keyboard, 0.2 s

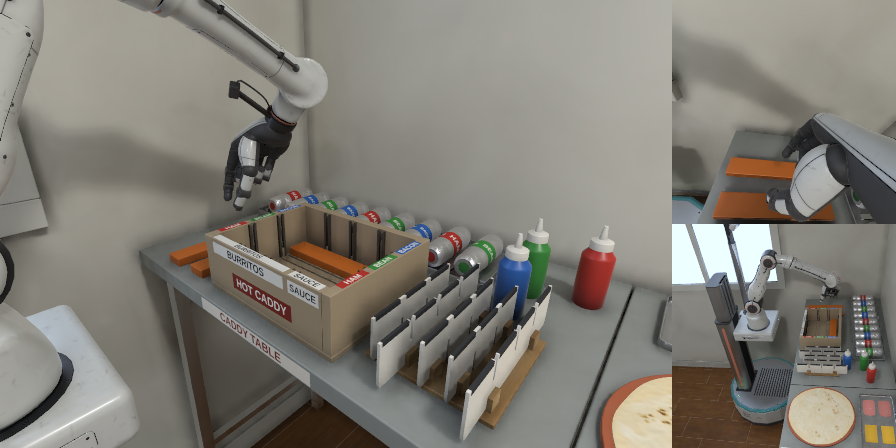R -227 246 807, -31 92 -22, -49 4 87, 36, tips 21 30 177, 22 113 178, 4 60 104, -15 57 94, -31 56 85. Base. Camera 1263, 0 36 93, 100 1 0

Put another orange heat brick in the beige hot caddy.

> a17 f17 w21 q8 j1 x1
